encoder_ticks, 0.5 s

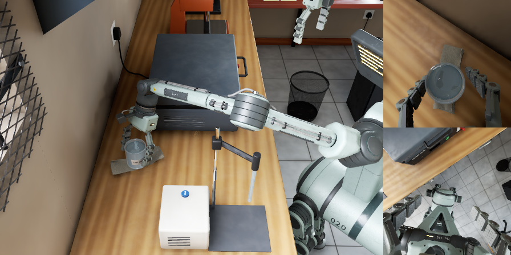R joints 153 13 -110 80 -30 100 -119, 407 11 326, 0 0 -100, 0 -100 0, 116. L joints -51 136 22 59 112 -76 92, 613 602 40, -2 37 -93, 100 6 0, 90. Torso joints 287. Camera -119 1032 932, 53 -50 -68, -69 -72 -1
3794,2194,791,2958,1710,3191,695,116,1471,3597,2297,2717,3318,1188,3089,90,287

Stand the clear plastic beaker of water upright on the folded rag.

3795,2195,791,2958,1710,3190,695,116,1502,3612,2302,2718,3323,1150,3089,95,287
